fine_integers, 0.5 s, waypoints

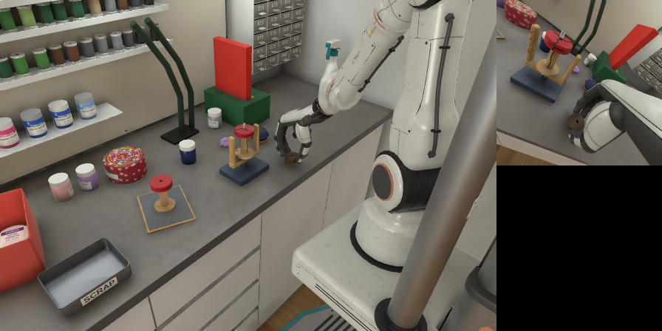R 489 -137 38, -1 1 -100, 100 0 -1, 39, tips 21 37 176, 33 97 177, 9 98 177, -14 61 79, -31 59 72. Base. Camera -167 607 687, 62 -53 -58, -64 -76 0
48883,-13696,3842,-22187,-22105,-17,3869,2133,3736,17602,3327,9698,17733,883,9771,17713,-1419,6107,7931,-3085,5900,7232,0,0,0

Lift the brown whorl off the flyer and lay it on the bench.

48980,-13627,2216,-22182,-22239,-18,2385,2408,6425,16877,3157,8499,17434,841,8623,17331,-1440,6143,7860,-3024,5895,7253,3,-2,0
